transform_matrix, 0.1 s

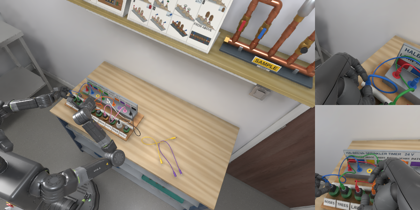R 519 -67 1046, 18 67 -72, 96 -26 0, 14, tips 17 27 106, 17 68 108, 6 43 74, -10 40 66, -22 39 60. L 602 95 955, 49 -49 -72, -71 -71 -1, 2, tips 17 -35 106, 18 -57 108, 7 -45 63, -10 -43 56, -22 -42 51. Base. Camera 26 -623 2035, 55 10 -83, 32 -94 10
right matrix: 0.188 0.965 0.184 0.519 0.692 -0.263 0.672 -0.067 0.697 0.001 -0.717 1.046; gripper: 0.014; thumb: 0.017 0.027 0.106; index: 0.017 0.068 0.108; middle: 0.006 0.043 0.074; ring: -0.010 0.040 0.066; little: -0.022 0.039 0.060
left matrix: 0.504 -0.709 0.494 0.602 -0.517 -0.705 -0.485 0.095 0.692 -0.011 -0.721 0.955; gripper: 0.002; thumb: 0.017 -0.035 0.106; index: 0.018 -0.057 0.108; middle: 0.007 -0.045 0.063; ring: -0.010 -0.043 0.056; little: -0.022 -0.042 0.051
base: 0.000 0.000 0.000

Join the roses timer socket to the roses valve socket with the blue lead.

right index: 0.017 0.067 0.107; little: -0.021 0.040 0.059
left matrix: 0.504 -0.709 0.494 0.602 -0.517 -0.705 -0.485 0.095 0.692 -0.011 -0.722 0.952; gripper: 0.000; thumb: 0.017 -0.040 0.104; index: 0.019 -0.051 0.105; middle: 0.007 -0.044 0.062; ring: -0.011 -0.042 0.056
